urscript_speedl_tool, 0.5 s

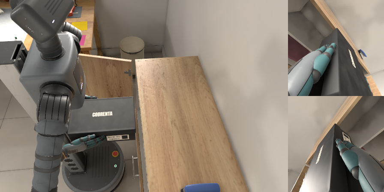R -275 919 494, 18 4 98, 97 16 -18, 29, tips 55 104 74, 27 143 98, 4 153 102, -18 144 98, -40 124 84. L -285 919 599, 37 3 -93, -91 -16 -37, 31, tips 56 -104 75, 27 -144 96, 4 -155 101, -18 -145 97, -40 -123 85. Camera 1714, 1 79 61, 100 -1 0

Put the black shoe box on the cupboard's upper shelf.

speedl(in_tool([-0.074, 0.014, 0.002, 0.00, 0.00, 0.00]), a=5) # right
rq_move(218) # right
set_thumb([0.000, 0.000, 0.000]) # right
set_index([0.000, 0.002, -0.003]) # right
set_middle([0.000, 0.000, 0.002]) # right
set_ring([0.000, 0.001, -0.003]) # right
set_little([0.000, 0.000, 0.000]) # right
speedl(in_tool([-0.075, -0.013, 0.001, 0.00, 0.00, 0.00]), a=5) # left
rq_move(216) # left
set_thumb([0.000, 0.000, 0.000]) # left
set_index([-0.002, 0.001, 0.001]) # left
set_middle([0.000, 0.002, 0.001]) # left
set_ring([0.000, 0.000, 0.000]) # left
set_little([0.000, 0.000, 0.000]) # left
